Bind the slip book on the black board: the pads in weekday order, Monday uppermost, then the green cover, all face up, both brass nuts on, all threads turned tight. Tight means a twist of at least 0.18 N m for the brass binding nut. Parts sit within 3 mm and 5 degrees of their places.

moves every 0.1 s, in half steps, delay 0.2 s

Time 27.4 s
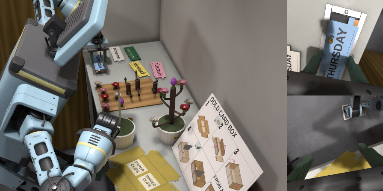C537 R458780508480598499494500600110e436738440 L438793713500600500403501477057e375693715

hold
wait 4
L500500500500500500517
hold
hold
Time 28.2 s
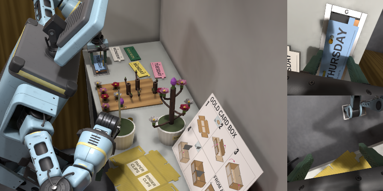C537 R458780508480598499494500600110e436738440 L438794713500600500403500477057e375693715

hold
L500498500
L500488500
L500472500
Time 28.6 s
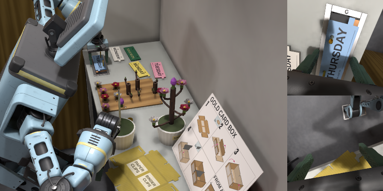C537 R458780508480598499494500600110e436738440 L438794713500600500403500477074e375693715

L500448500
L503434504
L523440529
L544458554500498502500
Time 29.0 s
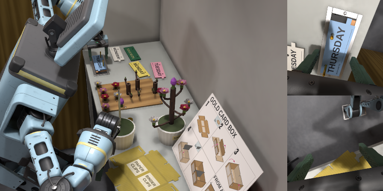C537 R458780508480598499494500600110e436738440 L438786713500600501403501477074e373691713

L556480569
L561496576498498500500
L561510578
L557524574
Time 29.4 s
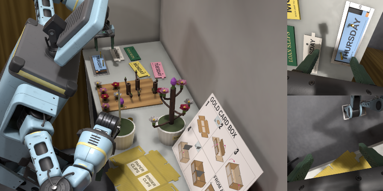C537 R458780508480598499494500600110e436738440 L448778725499600500403499476074e376692715

L547542560
L535552543
L521546527
L510530513
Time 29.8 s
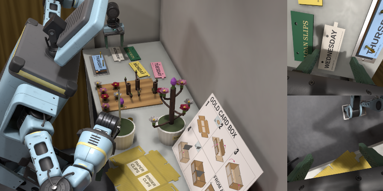C537 R458780508480598499494500600110e436738440 L459784739500600499403499475074e386704722

L503514504
hold
hold
L500506500
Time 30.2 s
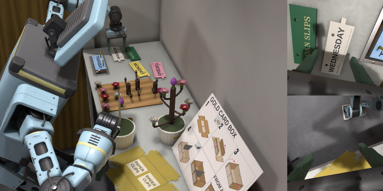C537 R458780508480598499494500600110e436738440 L461790741500600500403500475074e390710724

L498516500500498500500
L498526500
L498532500
L500528500
L500518500
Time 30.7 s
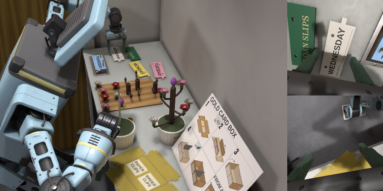C537 R458780508480598499494500600110e436738440 L461793741500600500403500474074e390711724

L500508500
hold
hold
L500500500502500500478
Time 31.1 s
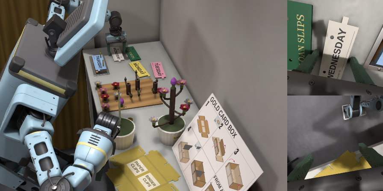C537 R458780508480598499494500600110e436738440 L461797741500600500403500475074e391713724

hold
L500500500500500500500
hold
L500498500
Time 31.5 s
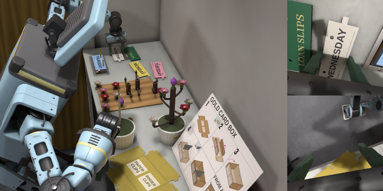C537 R458780508480598499494500600110e436738440 L461797741500600500403500474058e391713724

L500490500500500500494
L500476500
L497454496
L491436489e479470491
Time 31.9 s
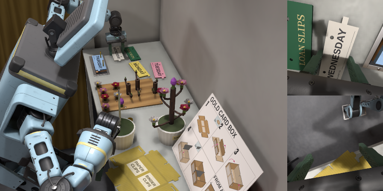C537 R458780508480598499494500600110e436738440 L461796741500600500403500474057e391712724

L483426478e469458486
L472428464e462450481
L458450446500502500500
L446478431
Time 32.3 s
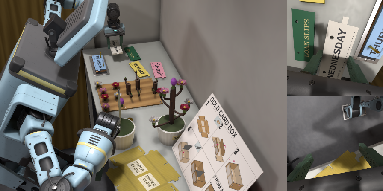C537 R458780508480598499494500600110e436738440 L458782738500600501403500474057e387706722

L441496424
L441502424
L448506431498502502500
L457512442
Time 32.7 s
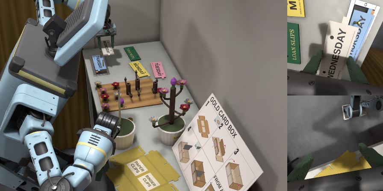C537 R458780508480598499494500600110e436738440 L447778724500600501403501475057e377694716

L472518462
L484518482
L495512493
hold
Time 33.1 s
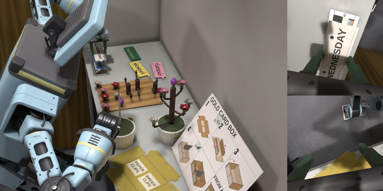C537 R458780508480598499494500600110e436738440 L439780713500600500403500476057e371688711

L500500500
hold
L500500500
L500504500
L500508502
L500510502
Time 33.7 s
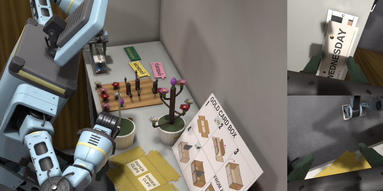C537 R458780508480598499494500600110e436738440 L438781713500600500403500476057e371688712

L500512500
L500512500502500498500
L500510500
L500510500
